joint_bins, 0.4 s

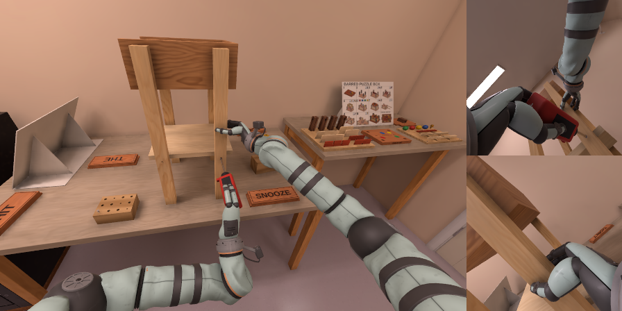R joints 68 39 -32 73 64 -19 94, 756 -91 1044, 34 94 0, 94 -34 -1, 27, tips 11 19 104, 17 58 105, 1 59 105. L joints 75 10 -87 78 -23 -122 147, 564 -91 931, 100 -2 0, 0 0 -100, 33, tips 24 -15 104, 16 -63 105, 3 -59 104. Torso joints 169. Base. Head -11 21. Camera 206 -19 1302, 81 -18 -55, -19 -98 4

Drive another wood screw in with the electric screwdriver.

128 128 128 128 128 128 128 39 128 128 128 128 128 128 128 128 128 128 128 128 128 128 128 128 58 128 128 128 128 128 128 128 128 128 128 128 128 128 128 128
